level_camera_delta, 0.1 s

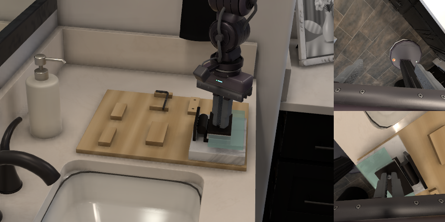R 140 614 1062, 0 100 0, -81 0 58, 9. L 409 347 397, 0 100 0, -51 0 86, 110. Base. Camera 697, 2 49 87, 100 -3 0

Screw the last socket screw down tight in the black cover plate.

R501500500500558500492 L500500500 B500500500
